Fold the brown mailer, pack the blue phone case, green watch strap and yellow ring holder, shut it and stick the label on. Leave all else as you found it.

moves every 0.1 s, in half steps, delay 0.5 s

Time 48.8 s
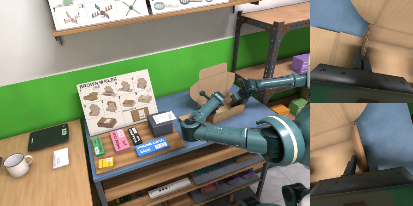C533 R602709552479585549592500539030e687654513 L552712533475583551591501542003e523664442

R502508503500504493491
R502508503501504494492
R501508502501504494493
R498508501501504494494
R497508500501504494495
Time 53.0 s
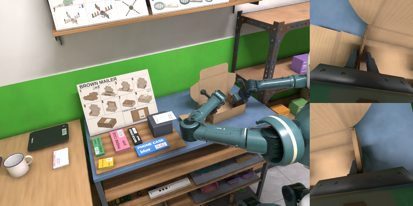C533 R603712555477584549590500543009e688655514 L554707530477583551591500541029e522662440

R499522498497502517500e526516501 L444546410526498508500
R499522498497502517500e526514501 L455570429535498514500
R499522498499502516500 L475572459531498512500
R499522498499502513500 L492562489521500509500
L497538502511500505500
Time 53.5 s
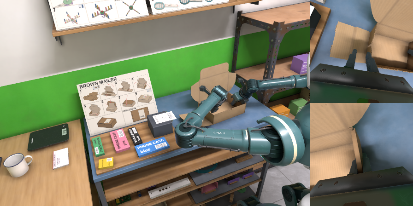C533 R603712555473584547590505543009e690656514 L549693510480584551591496541029e516656421

hold
L498504501
hold
L498502504
L491502521
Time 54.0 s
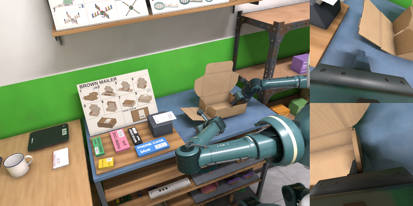C533 R603711556463583542589518543009e696658515 L539708495472565570591495542000e515656394

L483502545
L480500557
L481496556500500500510
L495482541500500500509
L509468523500500500521
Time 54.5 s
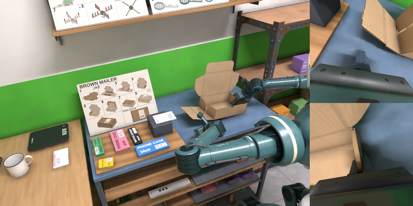C533 R603711556462583542588519543009e696658515 L539711495471564571591495542000e515657394

R499522498506502501500 L517460513
R499522498508502497500 L521456512502500499521
R499522498510502490500 L524458512502500493500
R499522498512500486500 L527458513501500492517e501486522
R499522498512500486500 L529458516500500490500e500488524
